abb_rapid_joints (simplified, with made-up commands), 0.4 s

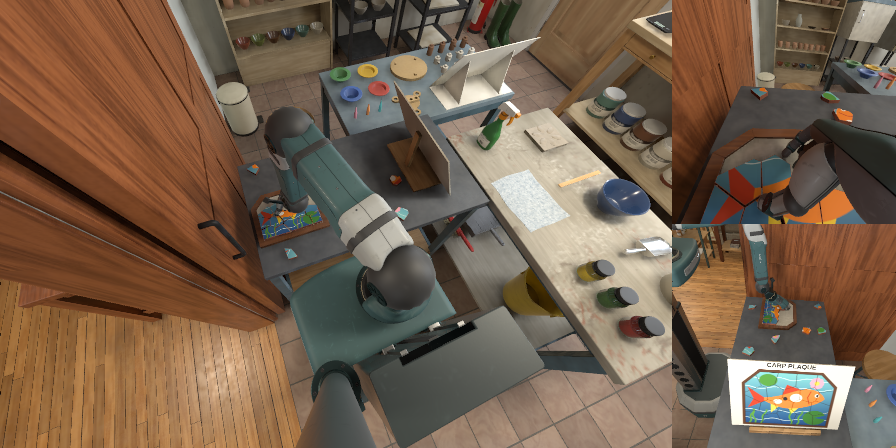R joints -13 74 102 -33 54, 572 159 34, 8 52 -85, 87 -46 -19, 39, tips 15 9 124, 15 83 125, 6 43 74. Torso joints 875. Base. Camera -4 149 966, 40 -17 -90, -40 -92 0
MoveAbsJ [-13.4,74.0,101.8,-33.1,53.8], v10, fine, tool0;
g_MoveTo 39.2;
Set_thumb [15.4,9.1,124.2];
Set_index [15.3,83.5,125.4];
Set_middle [6.4,43.2,73.6];
Set_torso [875.4];
Set_base [0.0,0.0,0.0];

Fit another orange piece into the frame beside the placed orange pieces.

MoveAbsJ [-8.3,67.9,107.7,-30.6,46.8], v150, fine, tool0;
g_MoveTo 41.7;
Set_thumb [15.4,8.1,124.2];
Set_index [15.2,85.4,125.4];
Set_middle [6.4,43.2,74.6];
